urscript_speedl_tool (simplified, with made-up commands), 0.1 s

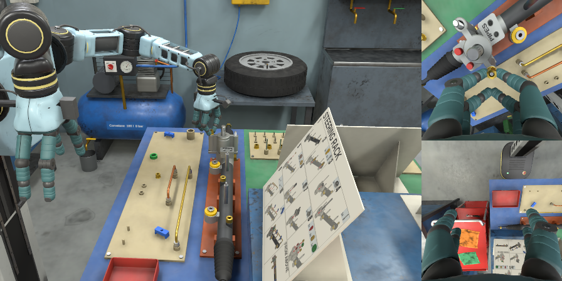R -253 346 548, 0 100 0, 6 0 100, 112, tips 19 -66 131, 19 66 131, -19 66 131, -19 -66 131. L -14 610 1215, 0 100 -1, -59 -1 -80, 9, tips 19 13 131, 19 -13 131, -19 -6 128, -19 5 128. Base. Camera 757, 0 47 88, 100 0 0

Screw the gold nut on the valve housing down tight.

right: speedl(in_tool([0.000, 0.000, 0.000, 0.00, 0.00, 0.00]), a=5)
right: rq_move(0)
right: set_thumb([0.000, 0.000, 0.000])
right: set_index([0.000, 0.000, 0.000])
right: set_middle([0.000, 0.000, 0.000])
right: set_ring([0.000, 0.000, 0.000])
left: speedl(in_tool([-0.007, -0.008, 0.002, -0.01, -0.01, 0.40]), a=5)
left: rq_move(255)
left: set_thumb([0.000, 0.000, 0.000])
left: set_index([0.000, 0.000, 0.000])
left: set_middle([0.000, 0.000, 0.000])
left: set_ring([0.000, 0.000, 0.000])
set_base([0.000, 0.000, 0.00])
